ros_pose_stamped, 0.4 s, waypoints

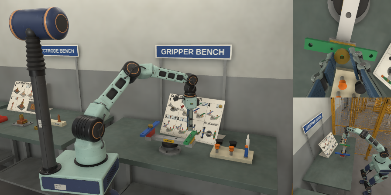R 500 -413 1029, 3 0 -100, 97 23 3, 31. Base. Camera -952 -464 1581, 95 20 -25, 20 -98 -3
pose: {position: {x: 0.4996, y: -0.4131, z: 1.0294}, orientation: {x: 0.622, y: 0.783, z: 0.009, w: 0.014}}
gripper: {position: 0.0306}
base: {forward: 0.0000, left: 0.0000, turn_left: 0.000}

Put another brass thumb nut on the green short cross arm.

pose: {position: {x: 0.5006, y: -0.4120, z: 1.0299}, orientation: {x: 0.227, y: 0.974, z: 0.003, w: 0.016}}
gripper: {position: 0.0189}
base: {forward: 0.0001, left: 0.0000, turn_left: 0.000}
